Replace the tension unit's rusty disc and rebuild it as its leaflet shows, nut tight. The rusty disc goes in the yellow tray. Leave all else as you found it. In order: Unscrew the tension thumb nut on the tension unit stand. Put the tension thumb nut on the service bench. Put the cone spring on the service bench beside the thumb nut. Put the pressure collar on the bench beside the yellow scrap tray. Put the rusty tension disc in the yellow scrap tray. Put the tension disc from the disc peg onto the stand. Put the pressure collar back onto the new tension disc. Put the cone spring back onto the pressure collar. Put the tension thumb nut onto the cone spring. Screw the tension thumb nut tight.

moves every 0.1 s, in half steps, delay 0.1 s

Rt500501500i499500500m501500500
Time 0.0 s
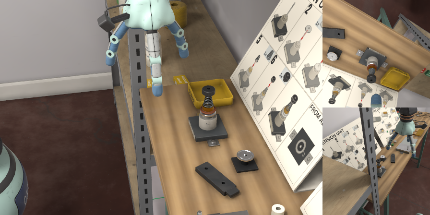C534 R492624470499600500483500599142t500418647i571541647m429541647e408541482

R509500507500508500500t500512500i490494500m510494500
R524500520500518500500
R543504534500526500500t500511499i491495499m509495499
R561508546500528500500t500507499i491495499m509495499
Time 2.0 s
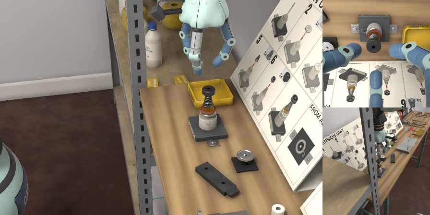C534 R517634490499600500535500594040t500470646i524513646m476513646e434548483

Rt500519494i481489490m519489490
Rt500501500i499499500m501499500
Rt500496502i507504503m493504503
Rt500491504
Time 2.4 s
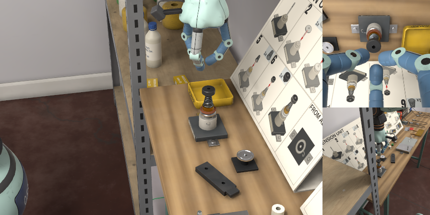C534 R517634490499600500535500594017t500479644i513507642m487507642e434548483

hold
hold
hold
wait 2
R508518499500516500500
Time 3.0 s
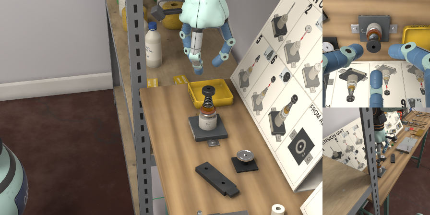C534 R517634490499600500535500594037t500473647i523513646m477513646e434548483

R514534497500534498500
R510526497500564500500
R502508500500594500500
R500500500500608500500
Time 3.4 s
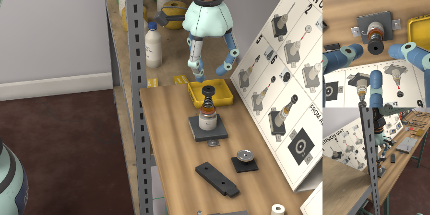C534 R519638490500600500558500581037t500473647i523513646m477513646e436549483

R500498500502610500500
R500500500502608500500
R500500500500608500500
R500500500500608500500
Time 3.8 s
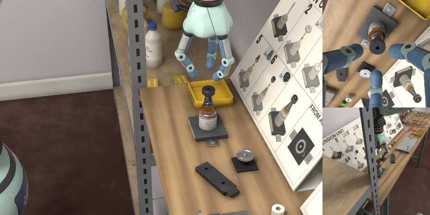C534 R519638490500600500599500513037t500473647i523513646m477513646e436549483

R500500500500608500500
R500500500500608500500
R500500500502608500500
R500500500502608500500
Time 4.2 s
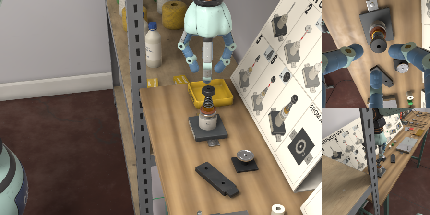C534 R519638490500600500577500436037t500473647i523513646m477513646e436549483

R498500500500610500500
R500500500500608502500
R500500500500608500500
R500500500500608500500
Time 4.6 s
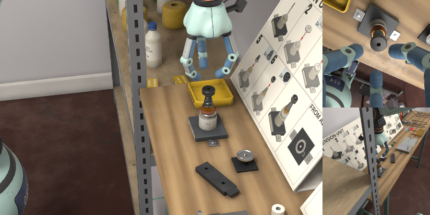C534 R519638490500600500506500400037t500473647i523513646m477513646e437549483

R500500500500610500500
R500500500500610500500
R500504500500604500500
R504526500500576500500
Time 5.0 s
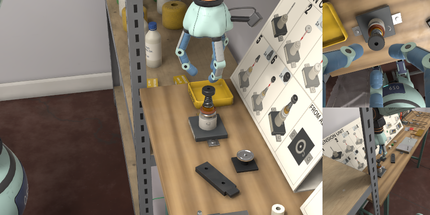C534 R519638490500600500431500428037t500473647i523513646m477513646e436549483

R508548497500550500500
R508546499500536500500
R502532500500530498500
R498520500500520498500
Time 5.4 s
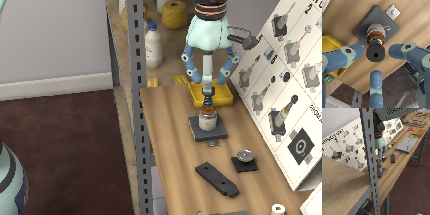C534 R520645489500600500407500462037t500473647i523513646m477513646e440551483

R500510500
R500506500
hold
hold
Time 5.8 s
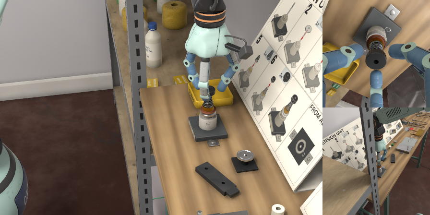C534 R520649489500600500404500474037t500473647i523513646m477513646e440551483

hold
Rt500505500i496498500m504498500
R502500500
Rt500505500
Rt500505500i496498500m504498500
